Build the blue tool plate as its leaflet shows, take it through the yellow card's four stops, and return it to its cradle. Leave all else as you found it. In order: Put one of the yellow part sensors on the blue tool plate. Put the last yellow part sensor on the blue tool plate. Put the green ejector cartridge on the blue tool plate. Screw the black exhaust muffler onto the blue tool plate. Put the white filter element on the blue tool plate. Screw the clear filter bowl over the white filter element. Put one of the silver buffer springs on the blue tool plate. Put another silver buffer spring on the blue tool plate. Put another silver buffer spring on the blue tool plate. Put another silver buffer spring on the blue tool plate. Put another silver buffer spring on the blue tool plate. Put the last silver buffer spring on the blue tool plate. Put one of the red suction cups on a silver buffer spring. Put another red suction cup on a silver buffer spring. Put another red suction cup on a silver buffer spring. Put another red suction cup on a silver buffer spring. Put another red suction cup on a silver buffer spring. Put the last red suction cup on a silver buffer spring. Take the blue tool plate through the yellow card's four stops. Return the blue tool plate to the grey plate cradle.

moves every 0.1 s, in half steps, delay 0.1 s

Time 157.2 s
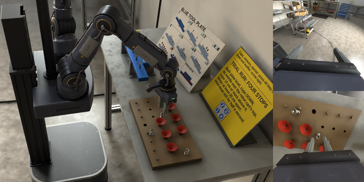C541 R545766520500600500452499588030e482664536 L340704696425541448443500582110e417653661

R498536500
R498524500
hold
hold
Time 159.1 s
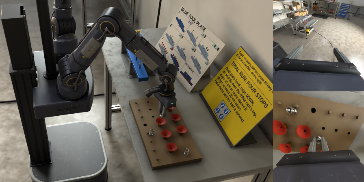C541 R545771520500600500452500588017e484665536 L340704696425541448443500582110e417653661

R488442525
R481448550
R472456578
R465462596
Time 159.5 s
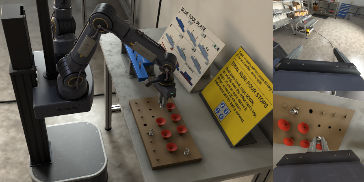C541 R543760525501600500452500588017e476661536 L340704696425541448443500582110e417653661

R462466604
R460466607
R462466603500500502500
R462466603
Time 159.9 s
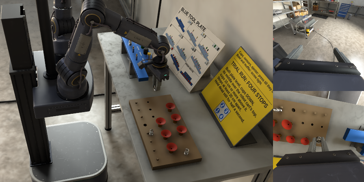C541 R536752546501600500452500588017e467657537 L340704696425541448443500582110e417653661

R462468604e479490520
R462468606
R462470606
R462474604
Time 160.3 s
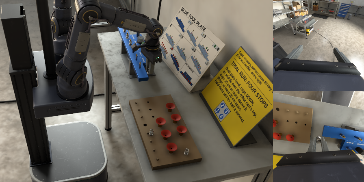C541 R528746568500600499452501588017e462655541 L340704696425541448443500582110e417653661

R460480607
R460486607
R460490607
R461490609
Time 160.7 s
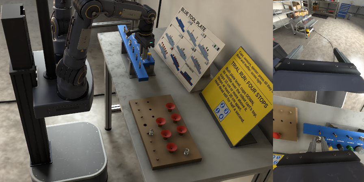C541 R521741590500600499452501588017e461655548 L340704696425541448443500582110e417653661

R461490609e495504564
R462492604
R467498587
R477506561
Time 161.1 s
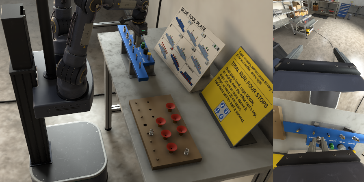C541 R513740613500600499452500588017e461655561 L340704696425541448443500582110e417653661

R488516533
R496520509
R500516498
R499510496
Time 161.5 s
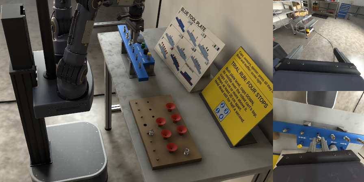C541 R510742622500600500452500588017e461657567 L340704696425541448443500582110e417653661

hold
hold
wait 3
R501498496
hold
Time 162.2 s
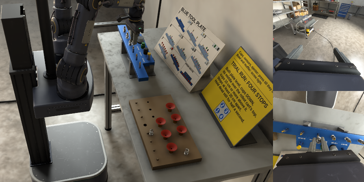C541 R510744622500600500452500588017e462657567 L340704696425541448443500582110e417653661

hold
hold
R499506496
R499514496
R499518496
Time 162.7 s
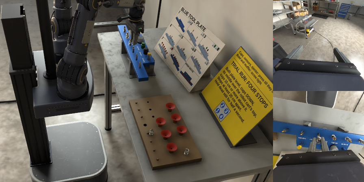C541 R510744622500600500452500588017e462657567 L339704696425541448443500582110e417653661

R498520498
R500520498
R500518498
R500510498
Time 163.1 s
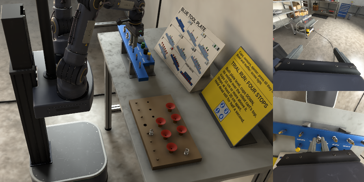C541 R510748622500600500452500588017e463657568 L340704696425541448443500582110e417653661

R498504498
hold
hold
R499510496
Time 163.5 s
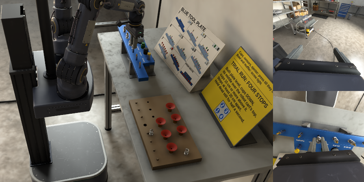C541 R510750622500600500452500588017e463658569 L340704696425541448443500582110e417653661

R499522496
R500528498
R500522498
R500514498
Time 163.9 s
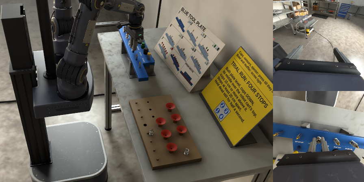C541 R510754622500600500452500588017e464658570 L340704696425541448443500582110e417653661

R500508498500500500510
hold
hold
hold
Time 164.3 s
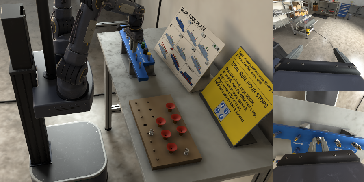C541 R510756622500600500452500588021e465659571 L340704696425541448443500582110e417653661

R497496496
R497486496
R499474496
R500462498
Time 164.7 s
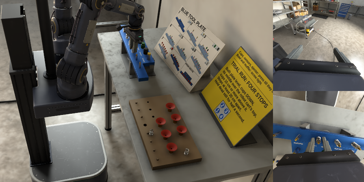C541 R510755622500600500452500588027e464658570 L340704696425541448443500582110e417653661

R501456494500502500503
R504460469
R509474435500504500500
R514488408502506500500
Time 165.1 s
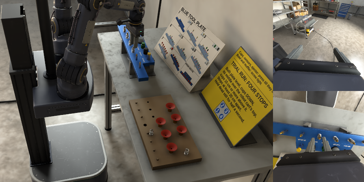C541 R510747619500600500453500588028e463657566 L339704696425541448443500582110e417653661

R517496393500506500500
R518498387500506500500
R518498385500506500500
R518500385500506500500
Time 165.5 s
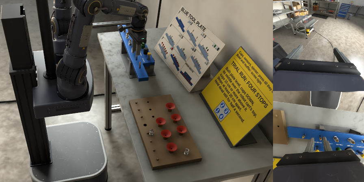C541 R514745599500600500456500590030e461654551 L340704696425541448443500582110e417653661

R518500387498506500500
R519504391498506500500
R518510389498506500500
R518514387500506500500
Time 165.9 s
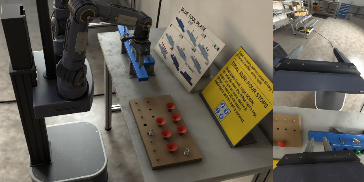C541 R517746576500600500460500592030e458654538 L339704696425541448443500582110e417653661

R518516387500506500500
R518516389500506498500
R517516391498504498500
R517518391498506500500
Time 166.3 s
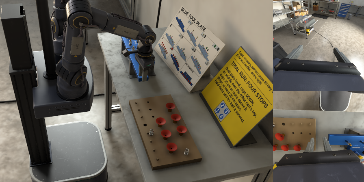C541 R521749553500600501464499593030e455655530 L340704696425541448443500582110e417653661

R518518389500506500500e511502502
R520518389500506500500
R519516391498506498500
R519516391498506498500
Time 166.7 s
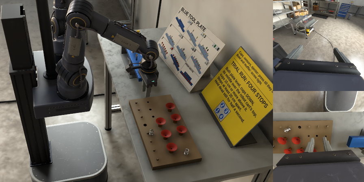C541 R525753530500600501468499595030e457656529 L339704696425541448443500582110e417653661

R519516391500506500500
R517516391500506500500
R517518393498506500500
R513520412498506498500
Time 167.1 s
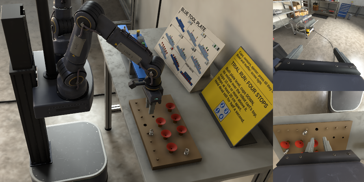C541 R529757507500600501472499596030e466658530 L340704696425541448443500582110e417653661

R509522437
R506524466500502498500
R502524489500502500500
R500516500
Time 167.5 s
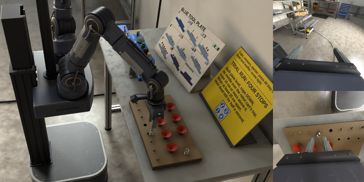C541 R531761493500600500475500597030e475662529 L340704696425541448443500582110e417653661

R498508500
R498502500
hold
hold
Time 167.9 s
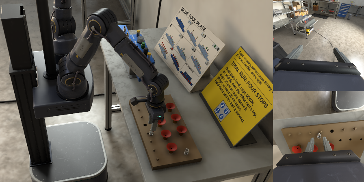C541 R531764493500600500475500597030e477663529 L340704696425541448443500582110e417653661

hold
hold
R498498502
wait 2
R498500500
hold
R498502500
R500510500
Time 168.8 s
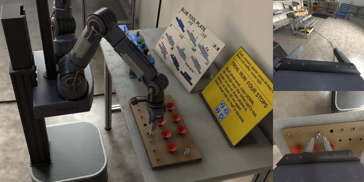C541 R531764493500600500475500597030e476663529 L340704696425541448443500582110e417653661

R502522502
R502536502
R500542500
R498536500
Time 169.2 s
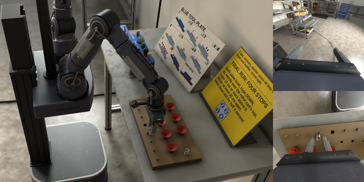C541 R532770493500600500475500597030e479664529 L340704696425541448443500582110e417653661

R498524500
R498510500
hold
hold
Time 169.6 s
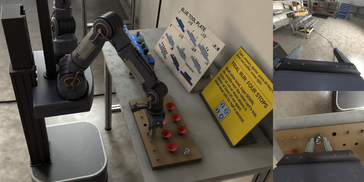C541 R532774493500600500475500597030e482666529 L340704696425541448443500582110e417653661

R498500500500500500483
hold
hold
R500498498
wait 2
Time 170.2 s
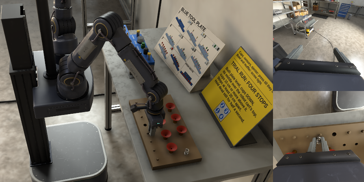C541 R532774493500600500475500597017e483666529 L340704696425541448443500582110e417653661

hold
R498498500500500500495
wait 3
R500486500
R500470500e485490507
R498452500e475484509
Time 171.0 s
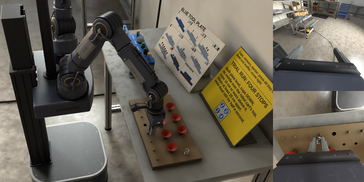C541 R532772493500600500475500597017e482666529 L340704696425541448443500582110e417653661

R497442505
R494446525
R491454550
R486464578
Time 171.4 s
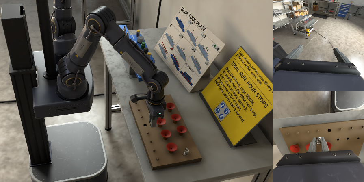C541 R531762497500600500475500597017e475662530 L340704696425541448443500582110e417653661

R483472597
R481476605
R481476607
R481476605
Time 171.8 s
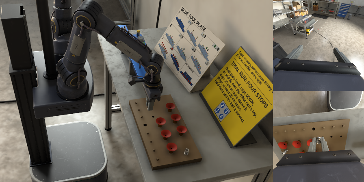C541 R528756517500600499475501597017e464657531 L340704696425541448443500582110e417653661

R482476603
R482476603
R481476605
R482476605
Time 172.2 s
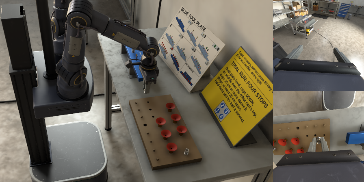C541 R524751539500600499475500597017e457656530 L340704696425541448443500582110e417653661

R482478603
R482478603
R481476605e502494532
R483476607e504494542
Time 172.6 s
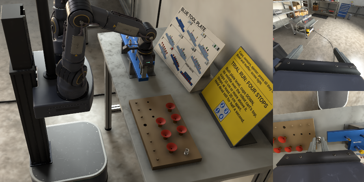C541 R521746560500600499475500597017e456655532 L340704696425541448443500582110e417653661

R482478605e504494546
R482482605
R482484603
R481486605
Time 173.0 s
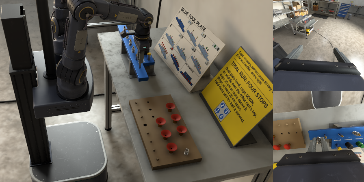C541 R517742583500600499476500597017e457654542 L340704696425541448443500582110e417653661

R482486601
R485494586
R489504563
R494516534
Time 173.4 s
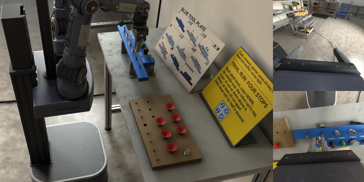C541 R514740602500600499475501597017e459654554 L339704696425541448443500582110e417653661

R498520511
R499516496
R499508496
hold
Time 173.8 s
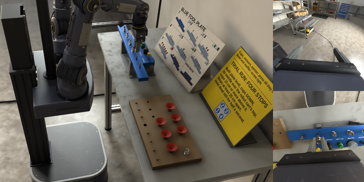C541 R514744605499600500475500597017e460655557 L340704696425541448443500582110e417653661

R500500498
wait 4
R499500496
hold
hold
hold
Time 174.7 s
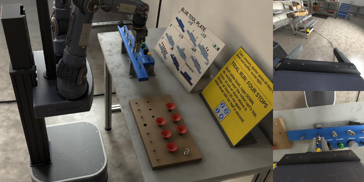C541 R514744605500600500475500597017e460655557 L340704696425541448443500582110e417653661

R500504498
R500510498
R500516498
R498520498
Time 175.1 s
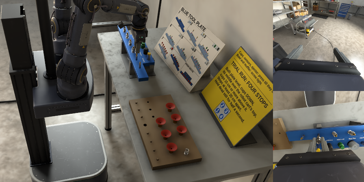C541 R514745605500600500475500597017e460655558 L340704696425541448443500582110e417653661

R498520498
R500520498
R499512496
hold
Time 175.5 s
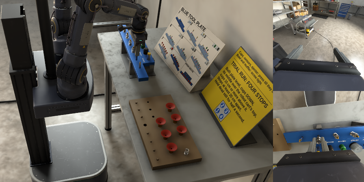C541 R514750605500600500475500597017e461655559 L340704696425541448443500582110e417653661

hold
hold
R500510498
R500522498
R500526498
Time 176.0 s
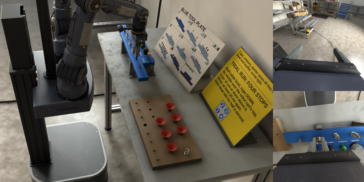C541 R514751605500600500475500597017e462655560 L339704696425541448443500582110e417653661

R498522498
R498516498
R500508498500500498510
hold
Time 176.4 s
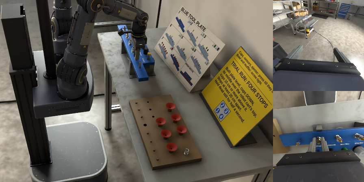C541 R514755605500600500475500597017e463656562 L340704696425541448443500582110e417653661

hold
hold
hold
hold
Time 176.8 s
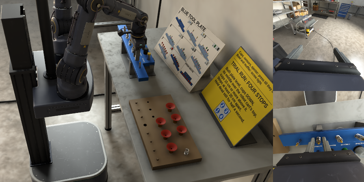C541 R514756605500600499475501597027e463656562 L340704696425541448443500582110e417653661

R498498498
R498488498
R500474498
R500460498
R501456494500500502503
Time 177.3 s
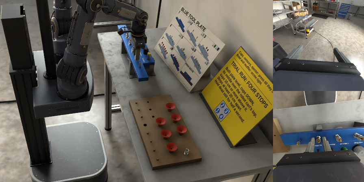C541 R514753605500600500475500597027e462656561 L340704696425541448443500582110e417653661

R510462468e489494474
R523474437500500500500e493494463
R533488411e498496454
R539496399
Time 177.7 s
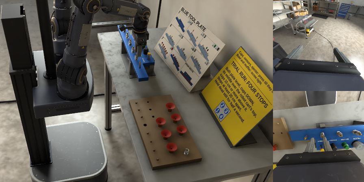C541 R516746599500600500475500597030e460655555 L339704696425541448443500582110e417653661

R541500393
R541502391
R541508391
R540510393
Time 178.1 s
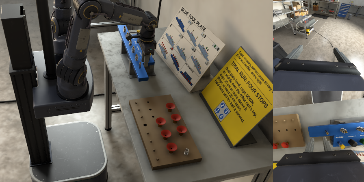C541 R525746577500600500475500597030e461655545 L340704696425541448443500582110e417653661

R541512393
R541512393
R541512391
R540512393
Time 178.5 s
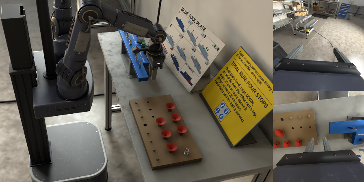C541 R533748555500600500475500597030e464656540 L340704696425541448443500582110e417653661

R541512391
R541514391e542516498
R540512395
R540512395
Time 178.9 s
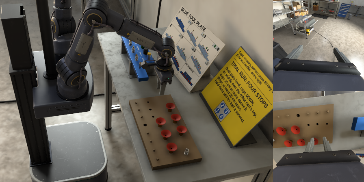C541 R542751532500600500475500597030e472659538 L340704696425541448443500582110e417653661

R540512395
R541512391
R541512391
R541512393
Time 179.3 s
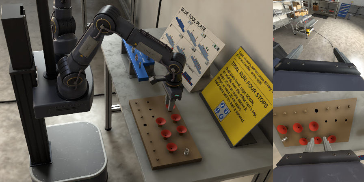C541 R551754510500600500475500597030e483665535 L340704696425541448443500582110e417653661

R540512393
R540512393
R540512395
R540514397
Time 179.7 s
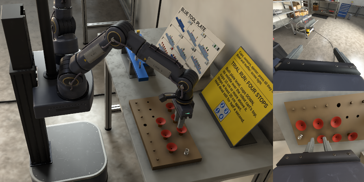C541 R559756488499600500475500597030e495676527 L340704696425541448443500582110e417653661

R531518415
R521520439
R512520467
R504520489
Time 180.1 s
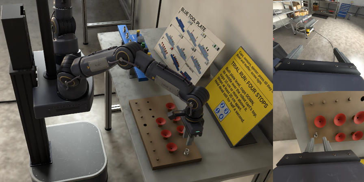C541 R566760470499600500475500597030e504691516 L340704695425541448443500582110e417653661

R500514500
R498508502
hold
hold
